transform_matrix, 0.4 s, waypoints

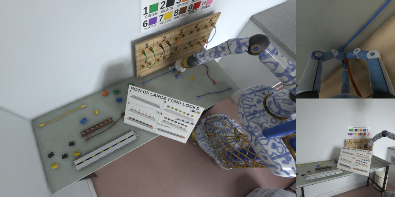R 573 416 29, 46 13 -88, 81 35 47, 5, tips 0 -9 131, 10 4 132, -10 5 132. Base. Camera -27 850 1016, 38 -16 -91, -29 -96 4
matrix: -0.371 0.809 0.457 0.573 0.927 0.353 0.128 0.416 -0.057 0.471 -0.880 0.029; gripper: 0.005; thumb: 0.000 -0.009 0.131; index: 0.010 0.004 0.132; middle: -0.010 0.005 0.132
base: 0.000 0.000 0.000

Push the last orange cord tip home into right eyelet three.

matrix: -0.698 0.511 0.502 0.569 0.644 0.755 0.126 0.388 -0.314 0.411 -0.856 0.049; gripper: 0.000; thumb: 0.000 0.002 0.122; index: -0.008 -0.005 0.116; middle: 0.008 -0.004 0.116
